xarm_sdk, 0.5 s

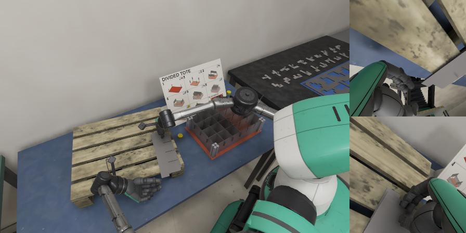R 636 41 119, -6 3 -100, 81 -58 -7, 11, tips 16 35 124, 24 61 125, 6 61 125, -10 40 66, -22 39 60. L 477 238 123, -66 -75 -1, 0 -1 100, 27, tips 15 -26 124, 24 -67 126, 6 -68 125, -10 -40 66, -21 -39 60. Base. Camera 212 451 858, 44 -53 -72, -78 -63 -1
right.set_servo_cartesian([635.9, 41.1, 119.2, -176.1, 0.4, 54.8])
right.set_gripper_position(94)
right.move_thumb(15.6, 35.3, 123.7)
right.move_index(24.0, 60.8, 125.0)
right.move_middle(6.1, 60.9, 125.1)
right.move_ring(-9.9, 40.2, 66.0)
right.move_little(-21.6, 39.1, 59.6)
left.set_servo_cartesian([477.3, 238.2, 123.2, 90.4, 0.3, -41.1])
left.set_gripper_position(238)
left.move_thumb(14.7, -25.8, 124.4)
left.move_index(23.7, -67.3, 125.7)
left.move_middle(6.3, -67.9, 125.4)
left.move_ring(-9.8, -40.4, 66.3)
left.move_little(-21.5, -38.7, 59.8)
base.move(0.0, 0.0, 0.0)

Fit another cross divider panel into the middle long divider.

right.set_servo_cartesian([584.5, 75.7, 116.8, -175.6, 0.5, 57.8])
right.set_gripper_position(140)
right.move_thumb(14.6, 30.3, 124.7)
right.move_index(24.3, 61.3, 125.1)
right.move_middle(6.1, 61.8, 125.1)
right.move_ring(-10.1, 40.1, 65.6)
right.move_little(-21.4, 39.3, 58.8)
left.set_servo_cartesian([479.1, 229.5, 101.8, 90.0, 0.1, -41.2])
left.move_thumb(14.8, -26.2, 124.4)
left.move_middle(6.3, -68.2, 125.4)
left.move_little(-21.3, -38.6, 59.9)
base.move(0.2, 0.1, 0.0)
